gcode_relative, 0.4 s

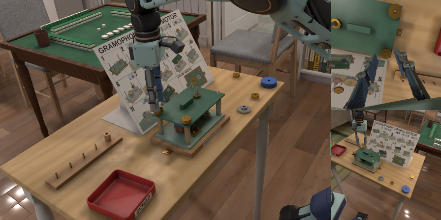R 554 -27 144, 0 -2 -100, -18 98 -2, 42. Camera 189 698 611, 36 -77 -53, -92 -37 -10

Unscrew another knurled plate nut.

G91 G1 X-0.3 Y0.4 Z-1.8
